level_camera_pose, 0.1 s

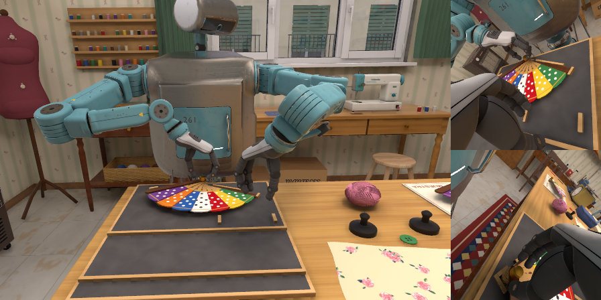R -77 331 796, 0 100 0, 100 0 -8, 31, tips 15 24 124, 24 71 125, 7 70 125. L 72 281 576, 0 100 -1, 72 -1 -69, 42, tips 15 -18 124, 21 -75 125, 4 -75 125. Base. Camera 385, 0 30 95, 100 1 0
R481583449500600500600500492031t500500500i500500500m500500500 L518570394500600499572499431042t500500500i500500500m500500500 B500500500

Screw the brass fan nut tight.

R481579449500600500600500492032t500499500i500499500
